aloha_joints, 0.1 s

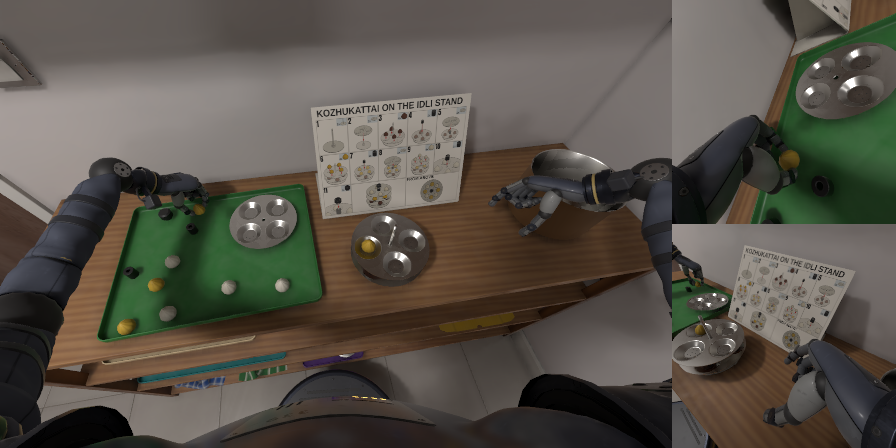R joints 6 55 10 87 95 -81 -20, 463 -418 153, -19 46 -87, 92 38 0, 52, tips 15 1 125, 15 92 126, 6 44 74, -10 40 66, -21 39 60. L joints 39 41 -30 63 76 -63 -48, 621 357 44, 0 1 -100, -72 69 0, 15, tips 15 -25 124, 15 -65 125, 7 -43 66, -10 -41 59, -21 -40 54. Torso joints 801. Base. Head -3 55. Camera 122 -4 641, 57 -3 -82, -6 -100 0
[0.685, 0.718, -0.525, 1.098, 1.318, -1.097, -0.846, 0.15, 0.015, -0.025, 0.124, 0.015, -0.065, 0.125, 0.007, -0.043, 0.066, -0.010, -0.041, 0.059, -0.021, -0.040, 0.054, 0.104, 0.963, 0.181, 1.514, 1.655, -1.416, -0.341, 0.54, 0.015, 0.001, 0.125, 0.015, 0.092, 0.126, 0.006, 0.044, 0.074, -0.010, 0.040, 0.066, -0.021, 0.039, 0.060, 0.801, 0.000, 0.000, 0.000, -0.060, 0.960]

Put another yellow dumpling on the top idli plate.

[0.653, 0.719, -0.547, 1.264, 1.258, -1.099, -0.689, 0.00, 0.016, -0.032, 0.122, 0.016, -0.058, 0.123, 0.007, -0.043, 0.065, -0.010, -0.042, 0.058, -0.021, -0.041, 0.053, 0.105, 0.963, 0.180, 1.514, 1.654, -1.416, -0.341, 0.54, 0.015, 0.001, 0.125, 0.015, 0.092, 0.126, 0.006, 0.044, 0.075, -0.010, 0.040, 0.066, -0.021, 0.039, 0.060, 0.801, 0.000, 0.000, 0.000, -0.061, 0.960]
